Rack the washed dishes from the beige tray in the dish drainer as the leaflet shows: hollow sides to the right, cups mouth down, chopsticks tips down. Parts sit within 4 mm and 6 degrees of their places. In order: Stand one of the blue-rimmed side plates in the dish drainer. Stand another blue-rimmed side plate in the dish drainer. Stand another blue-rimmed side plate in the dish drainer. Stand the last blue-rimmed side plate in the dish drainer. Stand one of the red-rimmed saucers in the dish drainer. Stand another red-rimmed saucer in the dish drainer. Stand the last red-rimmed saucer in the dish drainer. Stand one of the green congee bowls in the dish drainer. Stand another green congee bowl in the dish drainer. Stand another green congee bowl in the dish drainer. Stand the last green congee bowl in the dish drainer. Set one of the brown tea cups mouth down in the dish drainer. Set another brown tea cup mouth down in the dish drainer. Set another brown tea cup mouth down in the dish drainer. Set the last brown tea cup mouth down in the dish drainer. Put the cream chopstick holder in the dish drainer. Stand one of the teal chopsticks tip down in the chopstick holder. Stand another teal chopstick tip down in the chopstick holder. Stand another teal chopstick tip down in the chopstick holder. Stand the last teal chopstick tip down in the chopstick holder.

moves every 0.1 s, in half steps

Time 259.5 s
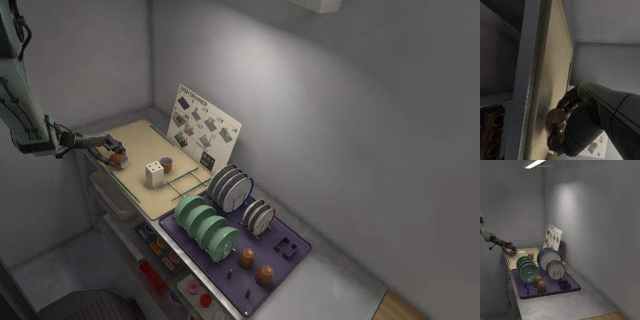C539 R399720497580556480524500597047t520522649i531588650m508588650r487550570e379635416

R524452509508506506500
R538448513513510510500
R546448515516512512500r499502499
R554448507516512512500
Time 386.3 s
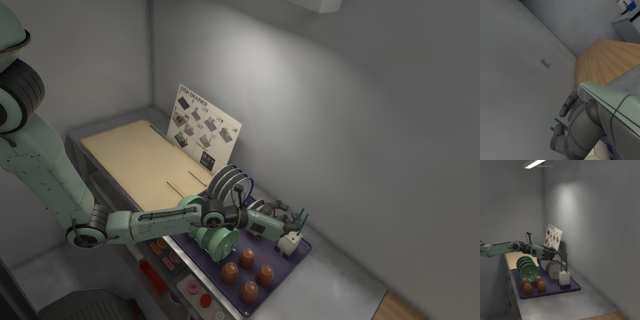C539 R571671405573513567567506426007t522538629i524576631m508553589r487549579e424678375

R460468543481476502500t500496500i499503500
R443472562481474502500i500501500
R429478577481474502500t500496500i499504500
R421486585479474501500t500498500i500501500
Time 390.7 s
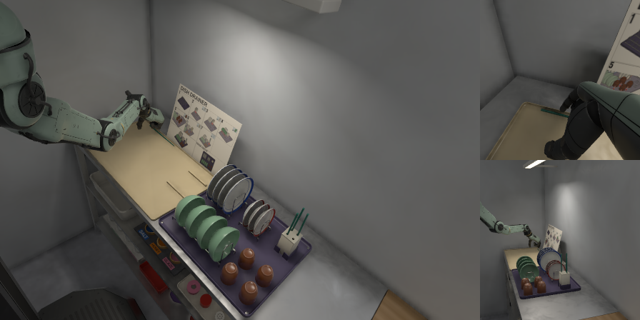C539 R417719565466591525577512563048t520510649i519602650m508553589r487549579e408650443

hold
hold
R502502501
R505514503
R508526502
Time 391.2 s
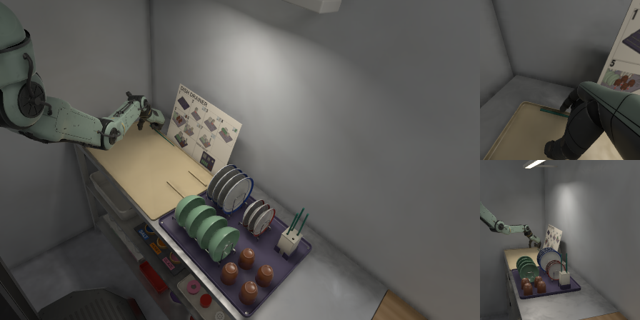C539 R418721565466591525577512563048t520510649i519602650m508553589r487549579e409649444

R507526503
R505520503
R502516501
R498512499
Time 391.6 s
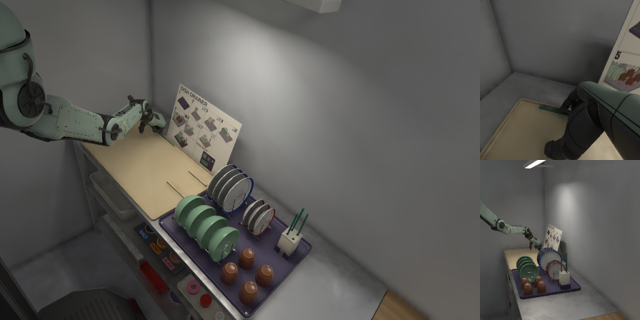C539 R419725565466591525577511563047t520510649i519600650m508553589r487549579e409647447

R497508496
R494506493
R493504492500500500500i500503499
R493502492
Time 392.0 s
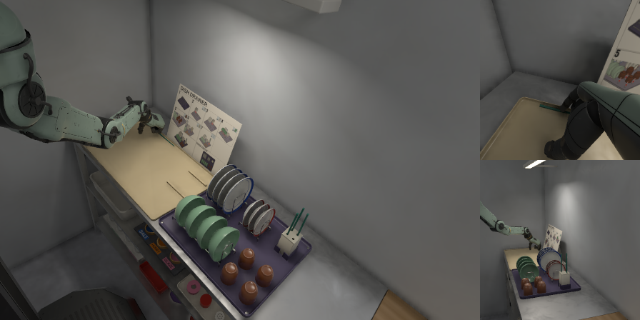C539 R417725564466591526577511563048t520510649i520603650m508553589r487549579e409648445

R494492493
R497482496
R502474501i500499500
R504474502
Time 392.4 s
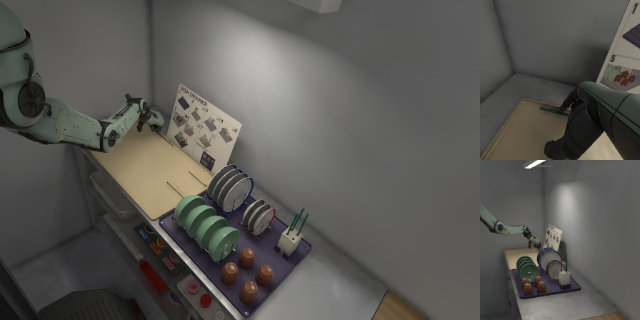C539 R417721564466591525577511563048t520511649i520603649m508553589r487549579e408651443

R502482501
hold
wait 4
R500498500
hold
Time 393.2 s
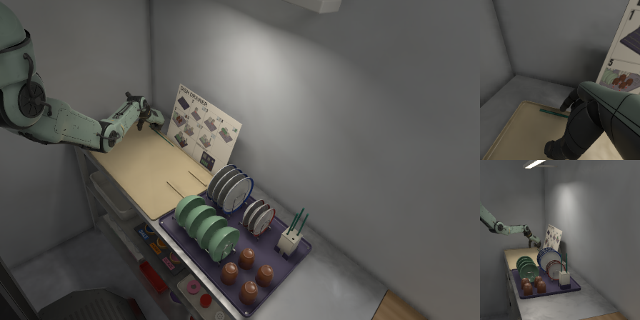C539 R417720564466591525577511563048t520511649i520602649m508553589r487549579e408651443

hold
R498500499
hold
R502500496
R512496488
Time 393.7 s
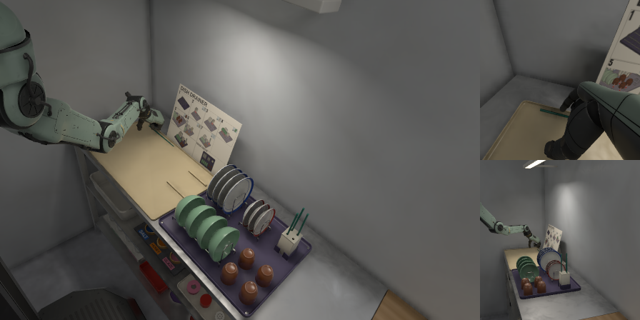C539 R417720564466591525577511563048t520511649i520602649m508553589r487549579e408651442

R524494478
R524494476
R521496479
R512496488
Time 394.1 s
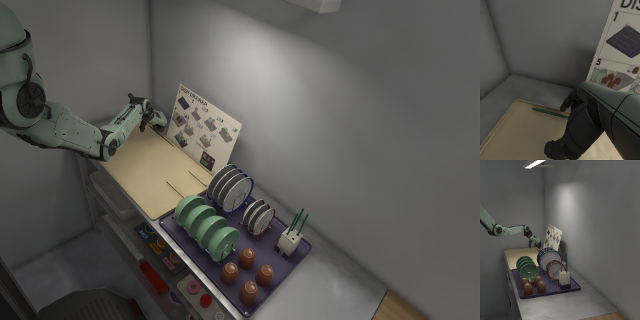C539 R422718559466591525577511563048t520511649i520602649m508553589r487549579e410656437

hold
hold
hold
R503516504
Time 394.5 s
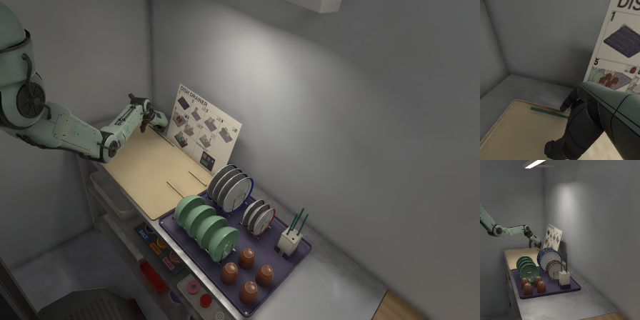C539 R422718558466591525577511563048t520511649i520602649m508553589r487549579e410656437

R503530508
R501528507
R500520504
R502516501
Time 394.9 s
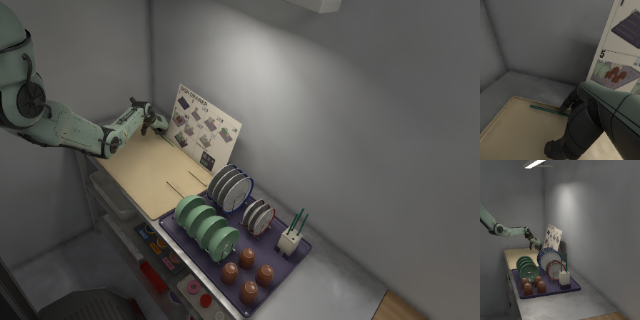C539 R423724560466591525577511563048t520511649i520602649m508553589r487549579e411654439

R501512498
R499506493
R496502485i500500501
R492500474
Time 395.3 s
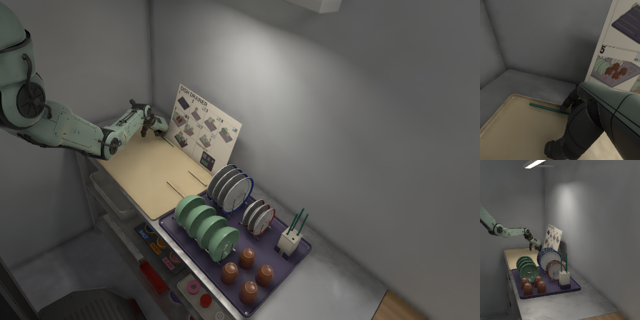C539 R423726558466591525577511563048t520511649i520602650m508553589r487549579e411655438

R491502463
R491502458
R490502456
R488502455
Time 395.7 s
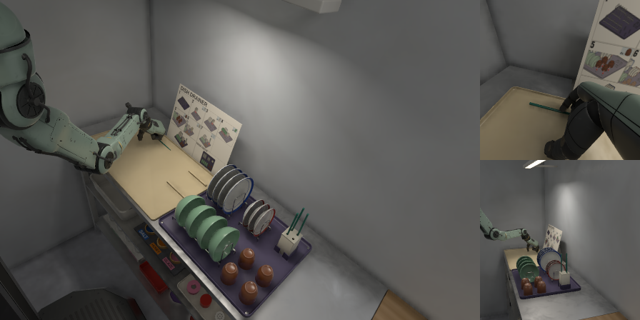C539 R421726549467591526577511563048t520511649i520602650m508553589r487549579e409663428

R488502455
R491502454i499499499
R491502454
R488502455
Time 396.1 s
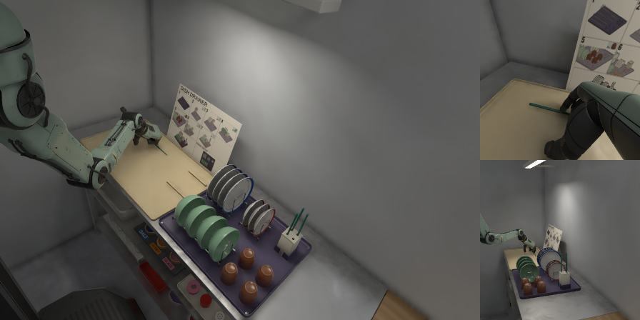C539 R418726539467591526577511563047t520511649i519601650m508553589r487549579e407669417

R488502455
R489500457
R492498461
R494490475
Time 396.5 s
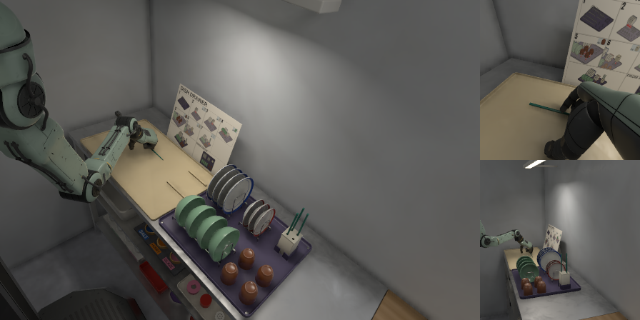C539 R416725530467591526577511563047t520511649i519601649m508553589r487549579e406674407

R497482492
R501474503
R500474504
R500482504
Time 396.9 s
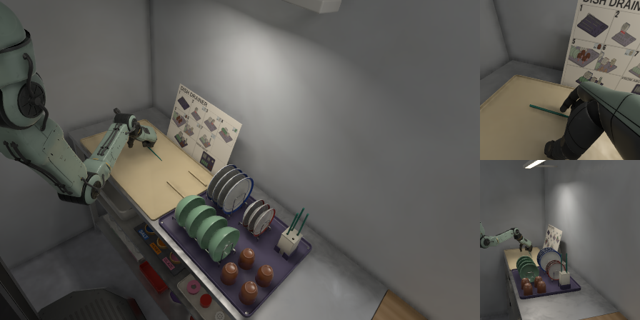C539 R416720529466591525577511563047t520511649i519601649m508553589r487549579e406674407

hold
hold
hold
R500500504496496494500t500502497i501496494
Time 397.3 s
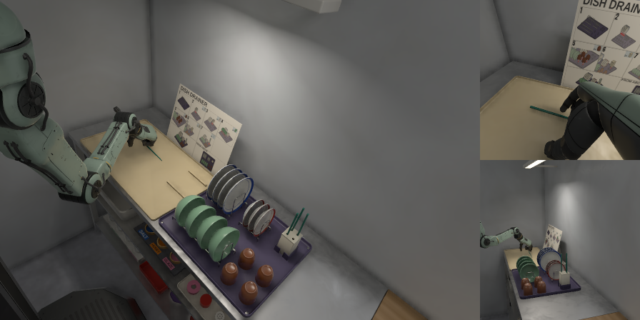C539 R416720529467591525577511563047t520511648i519601649m508553589r487549579e406674407

R498498510493494490500t500506490i501495492
R494498513492494488500t501507488i501496491
R497498512491494487500t500504492i501496491
R497496512492494488500t501504491i502494489
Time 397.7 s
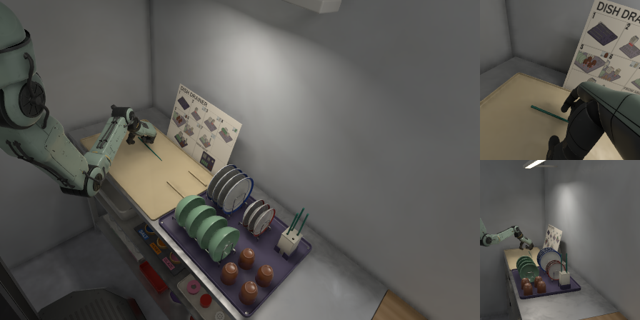C539 R415719532474595518575508566035t520518637i521593637m508553589r487549579e405672412

R497496512492492488500t502507491
R496496514491492487500t502509493i501494496
R495496515490492484500t501510497i501493499
R494496517490492484500t500508499i501490500
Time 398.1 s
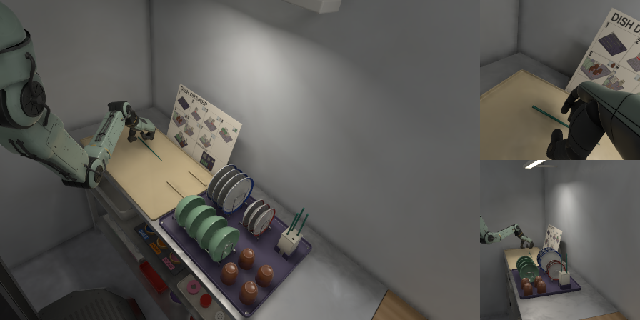C539 R415719535484598509571505570021t522529629i522585631m508553589r487549579e404669418

R494496517488492483500i501489500
R494498517487490481500t500503500i501495500
R493502519487488481500t500505500i500496500
R493512521486488478500t500497499i500498499
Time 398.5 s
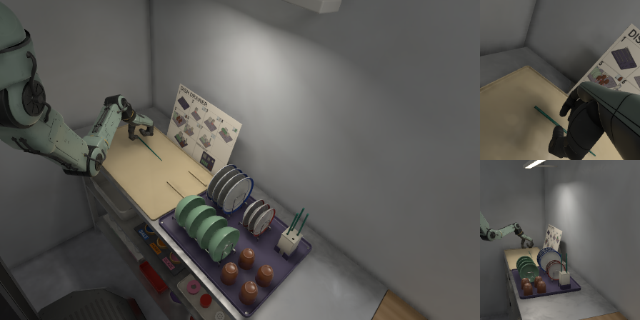C539 R414719538498600499565502576011t522535629i523577631m508553589r487549579e401664426

R492520523487488476500t500498499i500496499m500500497r500500497
R491524520488488479500t500499500i500499500m500500501r500500501
R492522516490490484500t500503501m500500501
R497512507493494490500t500504500r500500502
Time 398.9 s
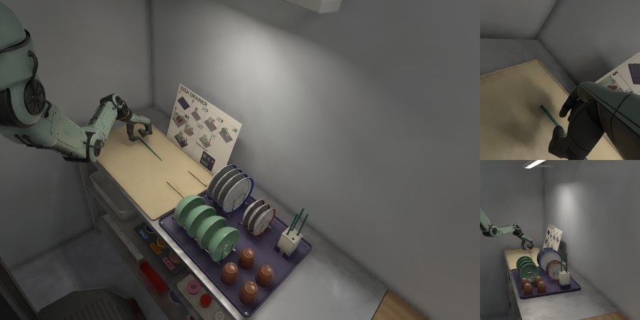C539 R413724542513599489559501581011t522534629i524575631m508553589r487549580e398658435

Rt500500499
R500500500t500502499i500497499m500500498r500500498
R500500500t500501500i500501500m499500500r500499500
R501502503500502500500t500500501i500499500r500500501
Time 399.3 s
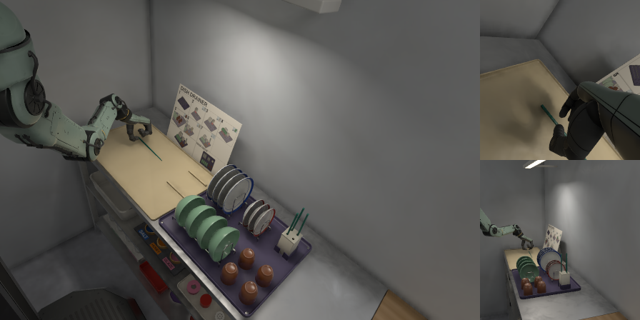C539 R413724542514598489559500581008t522536628i524575630m508553589r487548579e397657436

R503512508500510500500t500502501i500501501m500500501r500500501
R505522513500518500500i500501500
R506524516500520500500i500501500
R504522515502518501500
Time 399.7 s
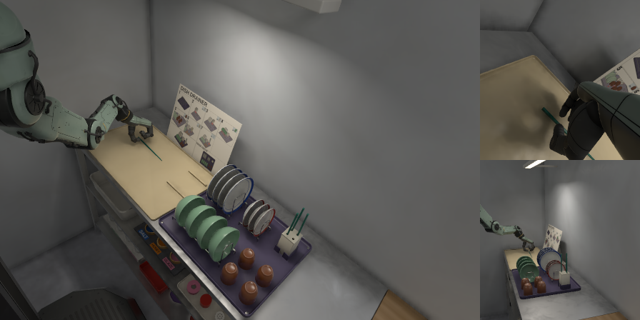C539 R414729545512598488569500572007t522537629i524575631m508553589r487548580e396651443

R502516510503512499500
R501512503
R500510500500502500500
R501508498
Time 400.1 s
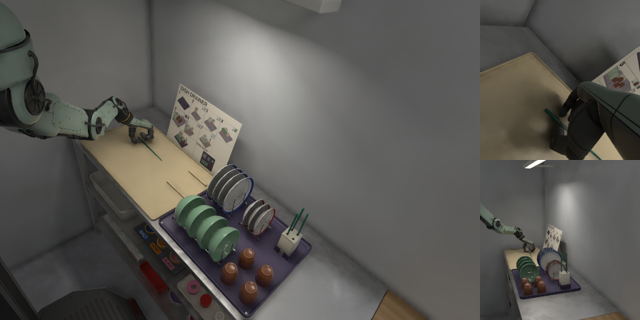C539 R414732546512598487572500569007t522538629i524575631m508553589r487548580e396645448

R500504500
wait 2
Ri500499501
Rt500504500i500495501
Ri500495500
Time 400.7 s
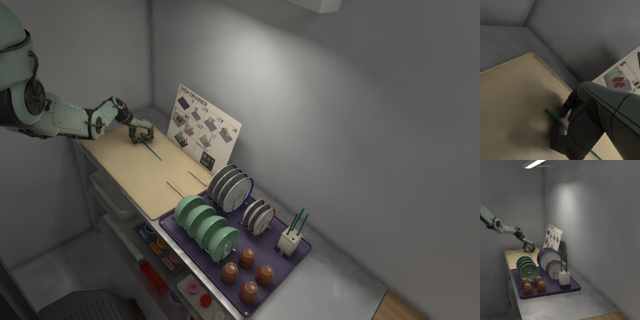C539 R414732546512599488572500569004t522539629i524573631m508553589r487548580e396645448

Rt500504500i501495500
Rt500503500i501495500
Ri501495500
Rt500503499i500495500
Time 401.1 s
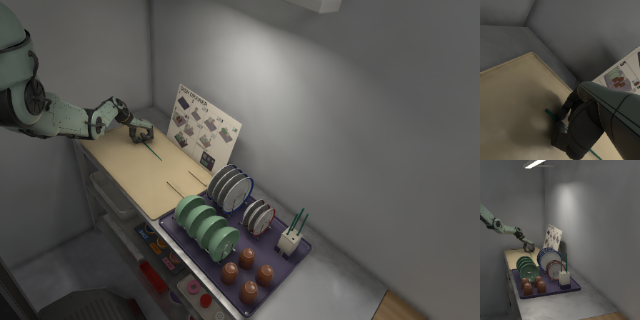C539 R414732546512599488572500569000t522543629i525566630m508553589r487548580e396645448

Rt500504499i500496500
Rt500504500
Rt500500499i500499500
Rt500502498i500498499m500500498r500500497
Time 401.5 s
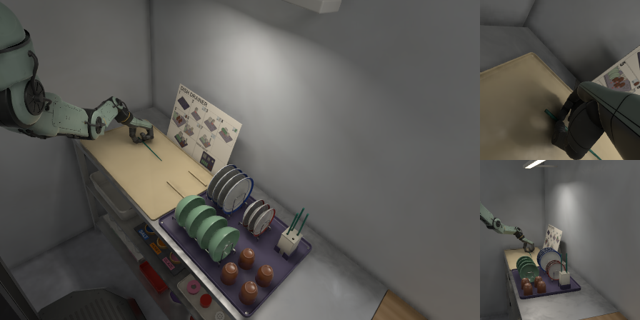C539 R414732546512599488572500569000t522544629i525565631m508553589r487548580e395645448

Rm500500496r500500496
Rt501503499i501497499
Rm500500496r500500496
Rm500500496
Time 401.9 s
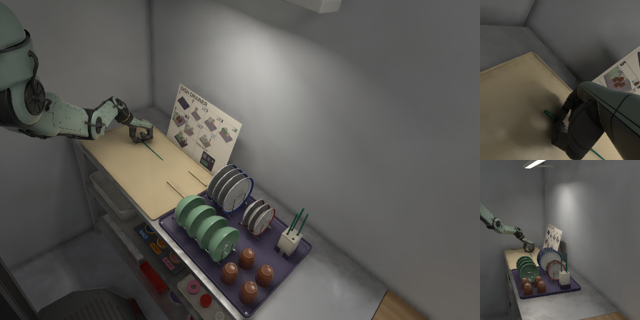C539 R414732546512599488572500569000t522544629i525564630m508553584r487548575e396645448

Rm500500496r500501497
hold
hold
R500492500m500500499r500501498
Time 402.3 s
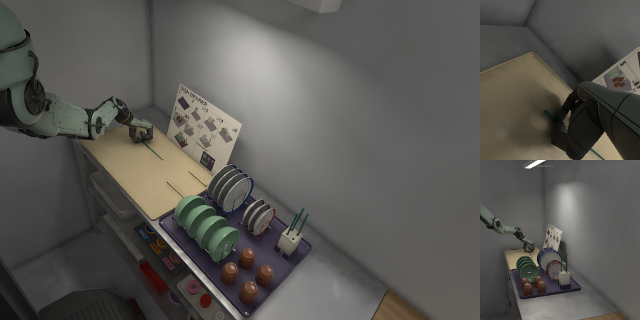C539 R414732546512598487572500569000t523544629i526564631m508553581r487549573e396645448

R500480500
R500462500
R501446498
R503432495
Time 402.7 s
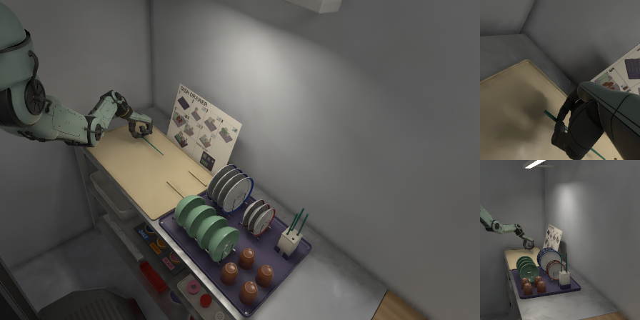C539 R414722545512599488572500569000t523544629i526564631m508553580r487550571e396649444

R509430486502502501500
R518440475505502503500
R528452464507504503500
R531460457509506504500
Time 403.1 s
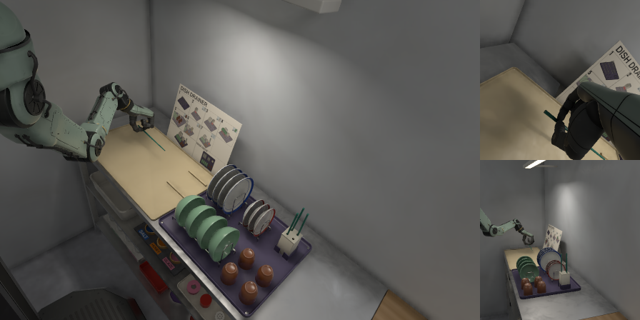C539 R419710539510599493574498568000t523544629i526564631m508553580r487550571e398657435

R535458452511506505500
R541456446511506505500
R546454440513506506500
R554450432515508507500
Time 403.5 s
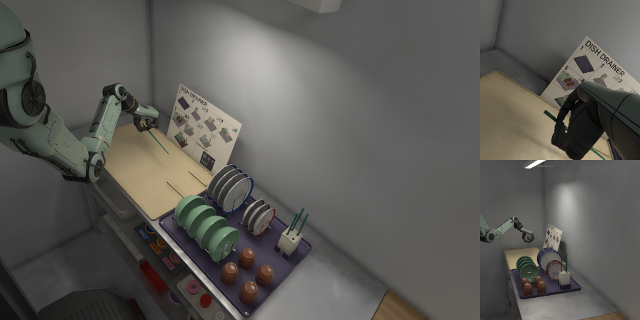C539 R427699527505600503577494564000t523544629i526564631m508553580r487550571e402667422

R559448426515510507500
R563448421517510506500
R566448420519510507500
R568450419518510508500
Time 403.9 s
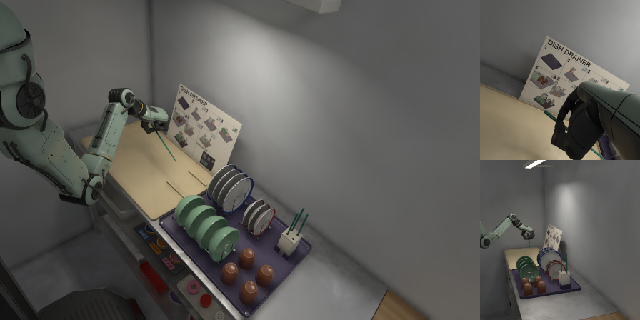C539 R441687511500598518581489557000t523544629i526564631m508553580r487550571e407674406

R570454420516508508500
R572456421516508508500
R575458420519510507500
R575460420519510507500
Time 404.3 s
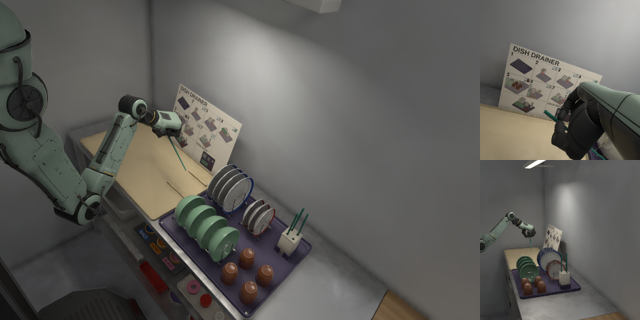C539 R457677493496595532586487550000t523544629i526564631m508553580r487550571e410678392

R574462422518510508500
R576466423518510508500
R575470425519510507500
R574472426517510506500
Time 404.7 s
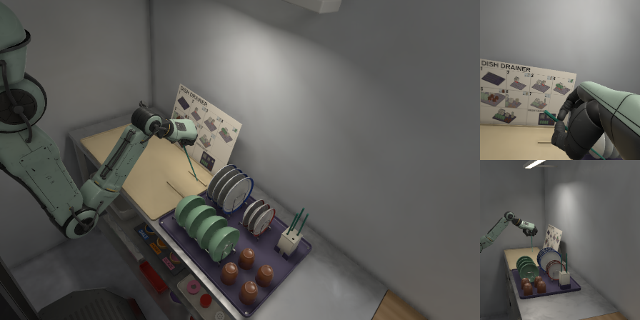C539 R473669477493588546590486542000t523544629i526564631m508553580r487550571e411679383

R573474428517508506500
R572476430517508506500
R574480431516510508500
R574482431516510508500
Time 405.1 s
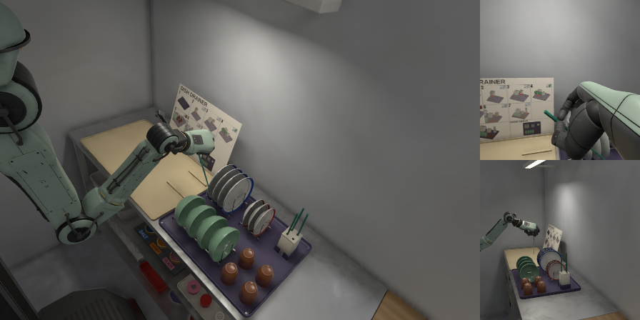C539 R490664461491581558593486534000t523544629i526564631m508553580r487550571e413679379

R577482430519510507500
R581482430519510507500
R585484427519510507500
R585486427519510507500
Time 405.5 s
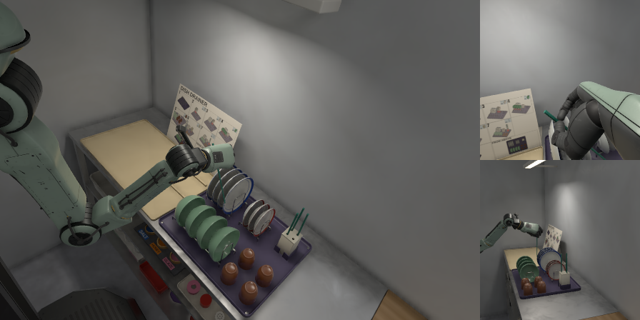C539 R508660446491570570596487526000t523544629i526564631m508553580r487550571e419679376

R587488428519510507500
R588490429520510509500
R588492430520510509500
R589494431519512507500
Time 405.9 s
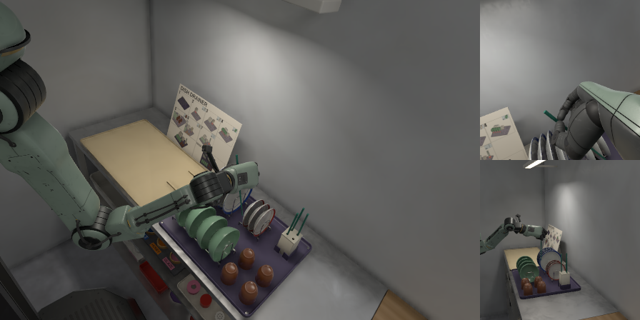C539 R528657430492558581598490517000t523544629i526564631m508553580r487550571e430676373

R591496432519512507500
R590498434521510507500
R590498434521512507500
R592500435520512509500
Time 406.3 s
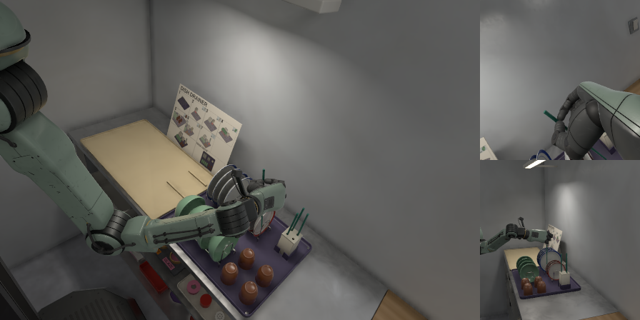C539 R549655416495543590600494508000t523544629i526564631m508553580r487550571e442672368

R593502437520512509500
R588504444519512507500
R577504452517510506500
R568506459515510507500
